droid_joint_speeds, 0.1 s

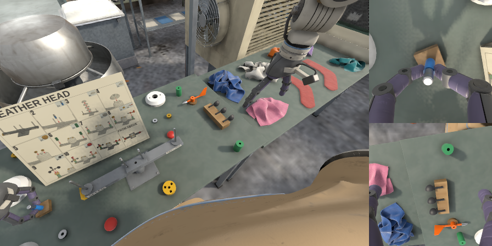R joints 144 58 -137 119 -79 24 52, 315 -404 254, -1 0 -100, 0 100 0, 126, tips 0 -74 146, 0 74 147. L joints 95 59 -124 107 -61 -6 -53, 325 401 46, 0 0 -100, 99 -16 0, 7, tips 0 11 144, 0 -13 146. Torso joints 598. Base. Camera 84 -27 598, 55 -22 -81, -37 -93 0

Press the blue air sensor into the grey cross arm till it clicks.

[0.00, 0.00, 0.00, 0.00, 0.00, 0.00, 0.00, 0.00, 0.000, 0.000, 0.000, 0.000, 0.000, 0.000, 0.34, -0.01, 0.18, 0.35, -0.43, 0.16, 0.37, 1.00, 0.000, 0.000, 0.000, 0.000, 0.000, 0.000, 0.000, 0.000, 0.000, 0.00]
